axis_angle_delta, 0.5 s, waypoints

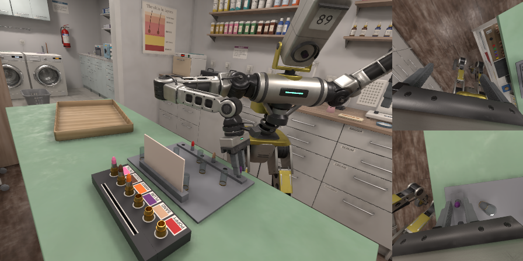R 331 -244 46, 24 24 -94, 71 -70 0, 27. L 337 222 305, 0 0 -100, 0 -100 0, 110. Base. Camera 884 -457 398, -92 9 -37, 6 99 9

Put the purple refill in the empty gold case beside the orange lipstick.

right position: 0.0 0.0 -0.3; rotation: 0.11 -0.99 0.05 0.1; gripper: 0.0
left position: 0.0 0.0 0.0
base: 0.0 0.0 0.0
